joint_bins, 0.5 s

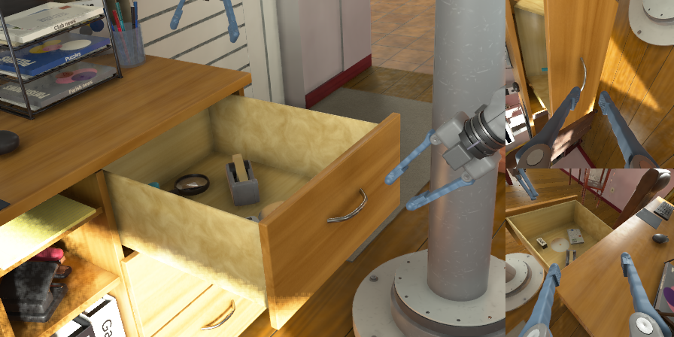R joints 13 56 -23 99 121 -66 107, 511 -261 338, 30 75 -59, 92 -8 37, 124. L joints -26 68 -34 113 25 -6 98, 305 293 164, 51 -50 -70, -42 57 -71, 40. Camera 760 1146 750, -19 -86 -48, -96 28 -11

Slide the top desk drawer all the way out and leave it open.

done
